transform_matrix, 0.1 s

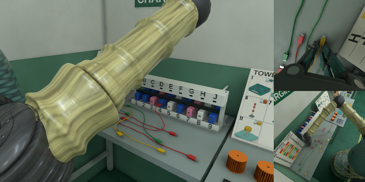R 745 39 20, 1 6 -100, 100 -7 0, 19. Base. Camera -48 -472 435, 84 42 -34, 46 -89 2
matrix: 0.073 0.997 0.007 0.745 0.995 -0.073 0.065 0.039 0.065 0.002 -0.998 0.020; gripper: 0.019
base: 0.000 0.000 0.000

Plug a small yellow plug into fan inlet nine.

matrix: 0.072 0.997 0.009 0.745 0.995 -0.072 0.067 0.039 0.067 0.004 -0.998 0.020; gripper: 0.008
